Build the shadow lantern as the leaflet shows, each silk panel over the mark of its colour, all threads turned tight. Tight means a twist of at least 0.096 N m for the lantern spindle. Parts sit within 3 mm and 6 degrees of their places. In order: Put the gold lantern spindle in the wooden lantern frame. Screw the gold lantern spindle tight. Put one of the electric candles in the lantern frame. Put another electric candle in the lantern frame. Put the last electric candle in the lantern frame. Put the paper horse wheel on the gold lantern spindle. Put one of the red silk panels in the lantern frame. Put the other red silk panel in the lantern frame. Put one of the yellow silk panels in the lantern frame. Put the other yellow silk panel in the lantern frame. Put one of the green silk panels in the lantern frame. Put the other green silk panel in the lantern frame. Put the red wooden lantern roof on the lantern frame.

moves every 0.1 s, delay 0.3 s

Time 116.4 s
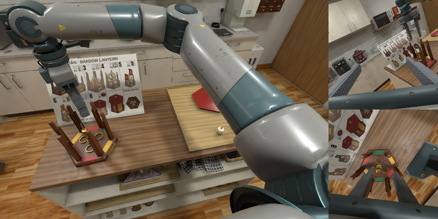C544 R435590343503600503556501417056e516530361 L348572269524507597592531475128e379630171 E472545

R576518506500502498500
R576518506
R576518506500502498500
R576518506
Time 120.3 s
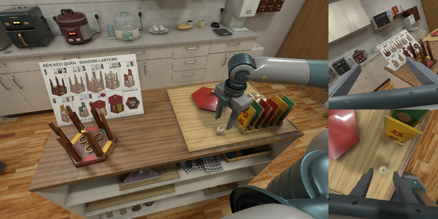C544 R562624356509599505546500411056e637553325 L347572269523507597592531476128e378630172 E472545

R501528499
R501529499
R500525499500500500500
R500519498
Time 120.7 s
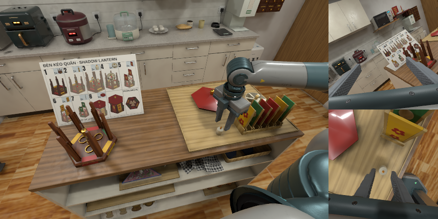C544 R563630356509599504546500411044e636554326 L347572269523507597592531476128e378630172 E472545

R500512499
hold
hold
hold
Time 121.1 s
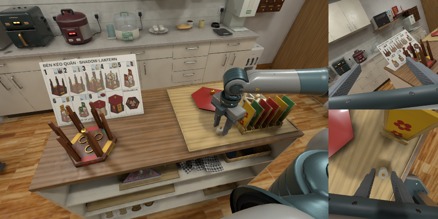C544 R563637356509599504546499411044e636556327 L347572269523507597592531475128e378630172 E472545

hold
R500499499500500500478
hold
hold
hold
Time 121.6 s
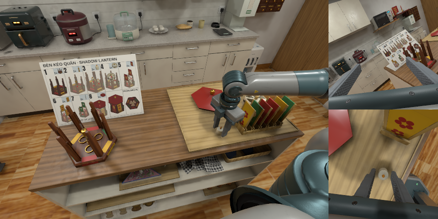C544 R563638356509599504546500411044e636556327 L347572269523507597592531476128e378630172 E472545

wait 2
R501492499
R499483499
R493470499500499500500
R484460498500497500500
